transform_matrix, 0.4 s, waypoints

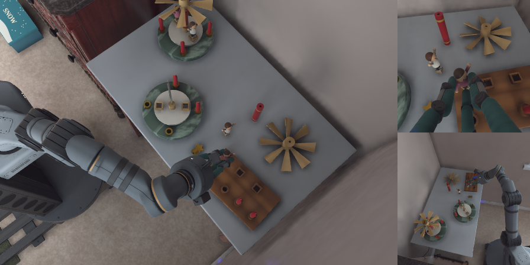R 528 -525 87, 72 0 -70, 42 -79 44, 25. Camera 323 -652 1051, 20 23 -95, 77 -63 0
matrix: 0.555 0.423 0.716 0.528 0.607 -0.795 -0.001 -0.525 0.569 0.435 -0.698 0.087; gripper: 0.025

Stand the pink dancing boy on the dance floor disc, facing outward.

matrix: 0.337 0.627 0.702 0.518 0.917 -0.387 -0.094 -0.503 0.213 0.676 -0.706 0.116; gripper: 0.019
